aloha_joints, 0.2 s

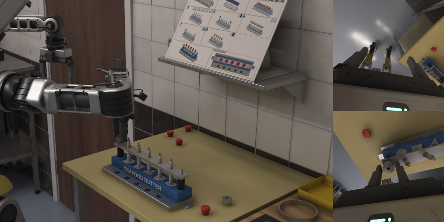R joints 50 98 -49 130 -85 87 61, 289 -378 117, 0 0 -100, -46 -89 0, 37. L joints 118 5 -96 82 -62 90 -104, 401 -48 248, 0 0 -100, 0 -100 0, 110. Torso joints 435. Base. Camera -1106 -1205 757, 86 40 -32, 43 -90 0
[2.054, 0.084, -1.675, 1.438, -1.086, 1.578, -1.809, 1.00, 0.867, 1.716, -0.852, 2.260, -1.484, 1.527, 1.060, 0.34, 0.435, 0.000, 0.000, 0.000]

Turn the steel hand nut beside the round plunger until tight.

[2.054, 0.084, -1.675, 1.438, -1.086, 1.578, -1.809, 1.00, 0.859, 1.716, -0.845, 2.261, -1.484, 1.527, 0.599, 0.34, 0.435, 0.000, 0.000, 0.000]
